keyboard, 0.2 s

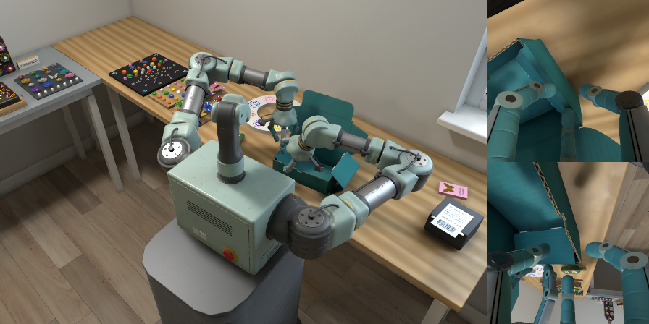R 137 932 1067, -26 85 47, -96 -17 -23, 52, tips 0 -34 146, 30 17 146, -29 17 147. L 123 942 1181, 1 100 0, -82 1 57, 36, tips 0 26 147, 23 -13 146, -22 -12 147. Base. Camera 1032, -2 66 75, 100 3 0

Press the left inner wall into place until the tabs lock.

R> d13 r4 w4 k3 e6 j6 x8 thumb 0 3 0 index -2 -1 0 middle 2 -1 0 L> z4 index -1 -1 1 middle 0 -1 0
